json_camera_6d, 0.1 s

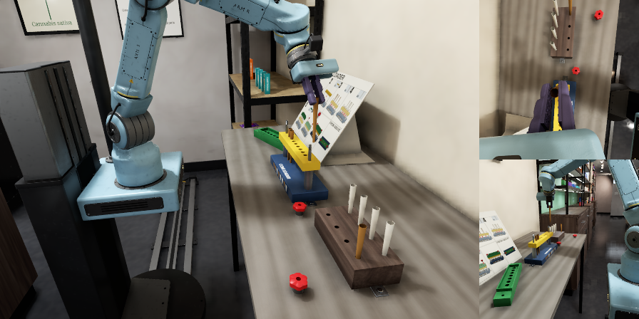R 170 -138 665, 24 96 -16, -93 18 -31, 11. Base. Camera 428, -4 -91 -40
{"arm": {"position": [0.170, -0.138, 0.665], "rotation": [0.262, -0.226, -0.938, -0.934, 0.183, -0.306], "gripper": 0.011}, "base": [0.000, 0.000, 0.000]}

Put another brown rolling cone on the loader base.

{"arm": {"position": [0.164, -0.164, 0.712], "rotation": [0.262, -0.224, -0.939, -0.935, 0.181, -0.305], "gripper": 0.009}, "base": [0.000, 0.000, 0.000]}
